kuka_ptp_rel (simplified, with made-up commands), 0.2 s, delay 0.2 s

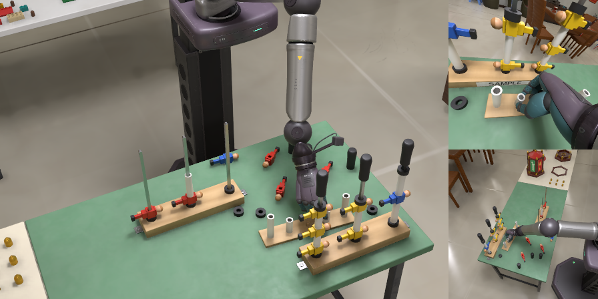R joints -18 78 -28 76 -39 -15 100, 717 18 45, 17 29 -94, 86 -50 0, 5, tips 15 33 124, 15 62 125, 6 44 73, -10 40 65, -22 39 59. Torso joints 804. Base. Camera 1781 -709 1464, -68 28 -68, 41 91 -4

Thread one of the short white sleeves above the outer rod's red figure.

PTP_REL {A1 0.69, A2 -2.66, A3 1.20, A4 1.34, A5 -2.00, A6 0.92, A7 -0.01}
GRIP(0.0)
SET_thumb({thumb_x -1.8, thumb_y -10.3, thumb_z 3.9})
SET_index({index_x -2.4, index_y 9.4, index_z 3.6})
SET_middle({middle_x 0.0, middle_y 0.1, middle_z -1.2})
SET_ring({ring_x 0.0, ring_y -0.1, ring_z -1.2})
